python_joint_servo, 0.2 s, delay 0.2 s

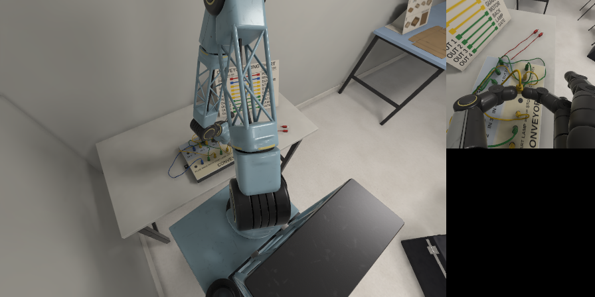R joints 29 42 20 143 -105 57 -91, 435 -252 165, 3 -68 -73, -100 -5 0, 6, tips 0 -18 157, 30 95 176, 0 12 160, -30 95 176. Torso joints 634. Base. Head -37 58. Camera -5 161 971, 43 -32 -85, -60 -80 0
arm.servo_j([0.504, 0.733, 0.352, 2.498, -1.838, 0.989, -1.584])
arm.gripper.move(0.006)
arm.move_thumb(0.000, -0.018, 0.157)
arm.move_index(0.030, 0.095, 0.176)
arm.move_middle(0.000, 0.012, 0.160)
arm.move_ring(-0.030, 0.095, 0.176)
torso.move(0.634)
base.move(0.000, 0.000, 0.000)
head.move(-0.646, 1.009)

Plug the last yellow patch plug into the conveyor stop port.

arm.servo_j([0.495, 0.763, 0.315, 2.511, -1.925, 1.062, -1.534])
arm.gripper.move(0.000)
arm.move_thumb(0.000, -0.004, 0.150)
arm.move_index(0.030, 0.094, 0.177)
arm.move_middle(0.000, -0.009, 0.148)
arm.move_ring(-0.030, 0.094, 0.176)
